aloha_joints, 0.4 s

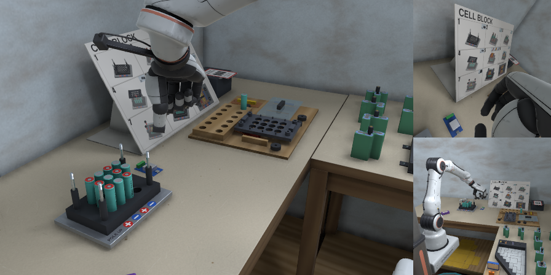R joints -2 14 102 -58 56 73, 683 -80 123, 10 3 -99, 51 -86 3, 7, tips 24 46 155, 25 87 157, 9 62 104, -14 56 90, -31 58 81. Torso joints 395. Base. Camera 173 497 469, 51 -74 -44, -83 -56 0
[-0.031, 0.243, 1.775, -1.011, 0.971, 1.277, 0.05, 0.024, 0.046, 0.155, 0.025, 0.087, 0.157, 0.009, 0.062, 0.104, -0.014, 0.056, 0.090, -0.031, 0.058, 0.081, 0.395, 0.000, 0.000, 0.000]

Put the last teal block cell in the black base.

[0.163, 0.292, 1.716, -0.929, 0.859, 1.093, 0.05, 0.024, 0.046, 0.155, 0.025, 0.087, 0.157, 0.009, 0.062, 0.104, -0.014, 0.057, 0.094, -0.030, 0.056, 0.084, 0.395, 0.000, 0.000, 0.000]
